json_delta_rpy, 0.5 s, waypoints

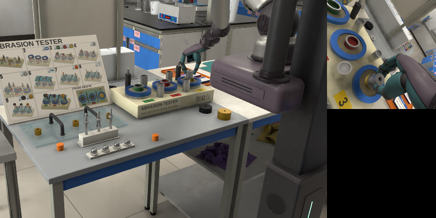R 591 -156 126, 8 -8 -99, 87 49 3, 23, tips 15 27 124, 25 65 126, 6 64 125, -10 43 56, -22 42 51. Base. Camera -577 876 584, 73 -56 -39, -59 -81 6

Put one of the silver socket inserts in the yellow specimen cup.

{"arm": {"position": {"x": 0.9, "y": -0.6, "z": -12.6}, "grip": 0.08, "thumb": {"thumb_x": 2.3, "thumb_y": 15.8, "thumb_z": -4.5}, "index": {"index_x": -1.8, "index_y": -9.4, "index_z": -2.4}, "middle": {"middle_x": -0.3, "middle_y": -5.2, "middle_z": -2.0}, "ring": {"ring_x": 0.3, "ring_y": -0.5, "ring_z": 0.1}, "little": {"little_x": 0.5, "little_y": -0.4, "little_z": 0.1}}, "base": {"forward": 0.0, "left": 0.1, "turn_left": 0.0}}
